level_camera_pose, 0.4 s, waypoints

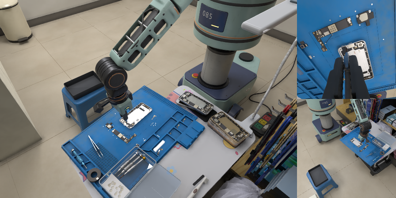R -98 603 487, 7 100 6, -64 0 77, 10. Camera 1083, -1 71 70, 100 1 0
R476651372507600506436500577010

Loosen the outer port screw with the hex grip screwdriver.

R476652372506600508422500562000
